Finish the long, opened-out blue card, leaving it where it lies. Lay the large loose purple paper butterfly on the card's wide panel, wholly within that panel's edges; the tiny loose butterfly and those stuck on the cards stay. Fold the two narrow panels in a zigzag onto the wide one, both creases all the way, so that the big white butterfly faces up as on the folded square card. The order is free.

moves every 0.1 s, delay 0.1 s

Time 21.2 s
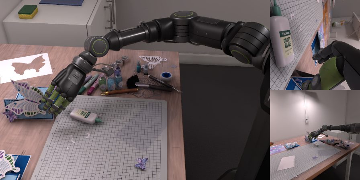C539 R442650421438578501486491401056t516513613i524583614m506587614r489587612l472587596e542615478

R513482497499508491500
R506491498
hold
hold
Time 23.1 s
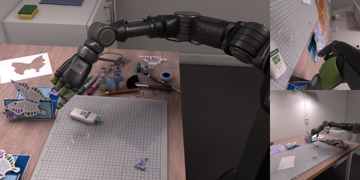C539 R448644420447585505477492403056t516501613i517597610m506550571r488546564l474544558e543615478

R526500479500500495500t502513486i501489491
R534499472500500494500t502510490i502490491
R538500469500501493500t500503500i501496499m500500499r500500499
R539501468499501492500t500501497i500500497m501500500r500500499
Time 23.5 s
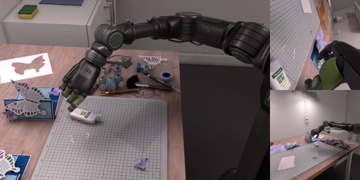C539 R459644411453588505476493403034t518517601i518583602m506550571r488546564l474544558e545616480

R539501468499500492500t500499499i500501499m500500501
R539502468499499492500t500504498i500496498m500500499r500500499l500500499
R539502468500500492500t501502497i501499496m499500500r500500501l501500500
R538503468500500492500t500501500i500499500r500500501
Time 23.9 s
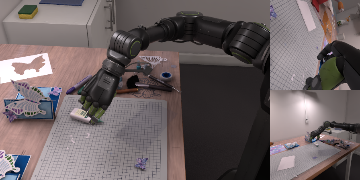C539 R476645398463593504475494403032t518518601i518582602m506550570r488546563l474544557e544615479

R538505468499500492500t500498499i500502498m500500501l500500501
R538507469499500491500t500500499i500500499
R538510469499500491500t501505498i501495498m500500498r500500498l500500499
R534515472499500491500t500499500i500501500m500500499r500500499l500501500
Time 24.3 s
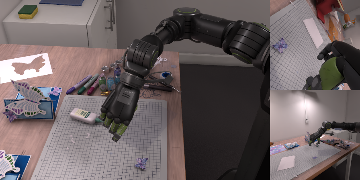C539 R492647385475597504474497403031t518519599i519582599m506550571r488546564l474544558e540610477

R527521477499500491500t500503499i500498499l500500499
R518522485499500492500t500498499i500502498m500500501r500500501l500500501
R509518492499500494500t500501499i500499499l500499500
R503511497t500498499i500501499l500500501
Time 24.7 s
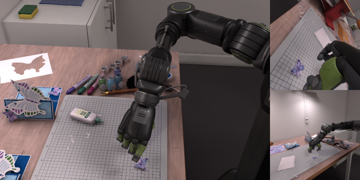C539 R502656377486599503474499404029t518520598i519581597m506550570r488546563l474544558e536606474

R501504499500500499500t500499500i500501500
hold
hold
hold
